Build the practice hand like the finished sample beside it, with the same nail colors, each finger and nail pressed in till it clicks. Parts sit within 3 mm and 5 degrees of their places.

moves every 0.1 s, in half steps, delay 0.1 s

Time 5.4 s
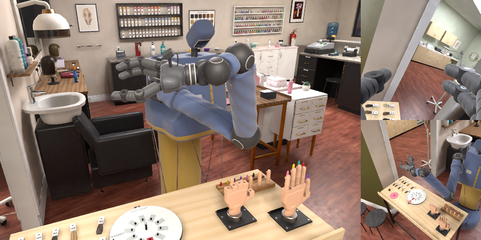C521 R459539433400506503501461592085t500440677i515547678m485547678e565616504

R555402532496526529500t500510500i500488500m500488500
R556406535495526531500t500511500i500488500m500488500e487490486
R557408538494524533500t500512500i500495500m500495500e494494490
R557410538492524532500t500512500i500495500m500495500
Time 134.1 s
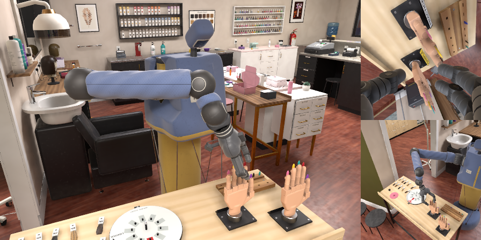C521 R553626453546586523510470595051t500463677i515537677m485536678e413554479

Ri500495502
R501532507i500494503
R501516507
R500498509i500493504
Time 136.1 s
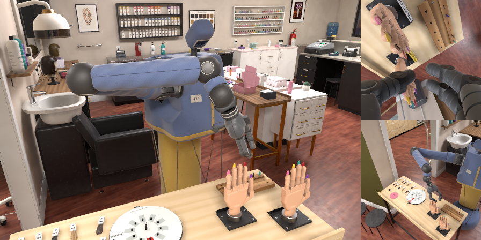C521 R561619474544587522516469594017t500479677i515517678m485520678e416549479

R543538598507506504500t500506498i500495499m500495499e533518481
R545540597508506502500t500501500i500501500m500499500e537516481
R546544595508506502500t500499501e544514481
R545544593505506503500
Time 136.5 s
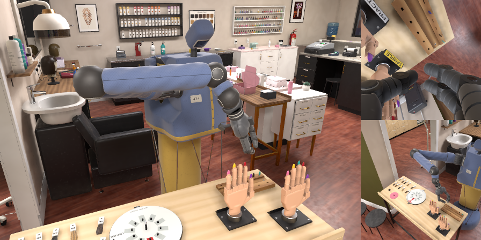C521 R570627493543587523521465591008t500484675i515514677m485516677e424551476

R545546593505506503500
R548548592505506503500
R548550587505506503500
R550554584505506503500e576526477
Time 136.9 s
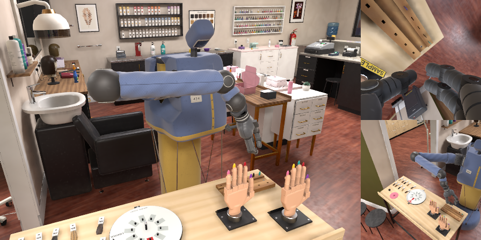C521 R579638512542588525527462589012t500482677i515517678m485516678e437554471

R549560578508506502500e576528482
R544570567506504501500
R537578554504504502500
R528586540502504501500
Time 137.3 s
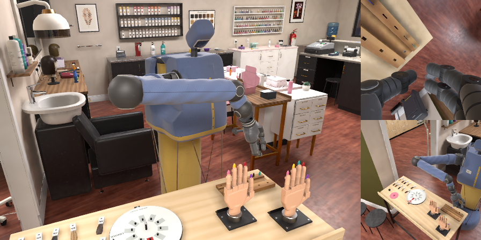C521 R589651528541587527531459586012t500482677i515517678m485517678e455559467

R523590528502502501500e543560487
R515590515503502499500e527562492
R511584506e511560492
R505570498
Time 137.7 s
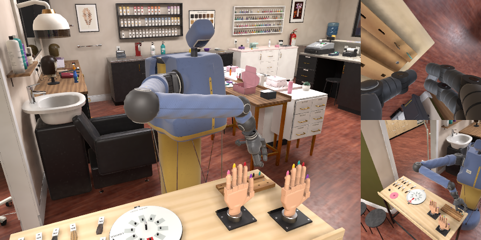C521 R594669534540587528533458585012t500482677i515517678m485517678e466571464

R503550495
R502526496
hold
hold
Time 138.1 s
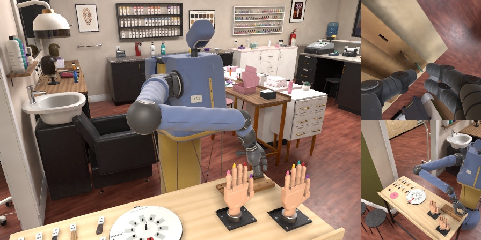C521 R595681533540587528533458584012t500482677i515517678m485517678e467579463

hold
R500496504499500502500
hold
R500496504
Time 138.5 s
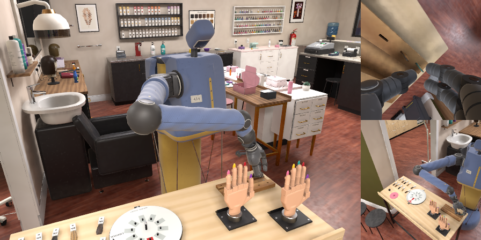C521 R595681533540587527533458584012t500482677i515517678m485517678e467579463

hold
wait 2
Rt500505500i500495500m500496500
hold
Rt500505500m500496500
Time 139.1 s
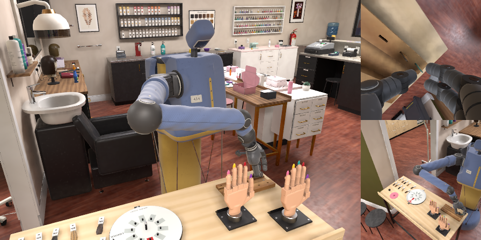C521 R595681533540587527533458584011t500482677i515517678m485516678e467578463

Rt500505500i500495500m500496500
Rt500505500i500495500m500496500
Rt500505500i500495500m500496500
Ri500496500m500496500
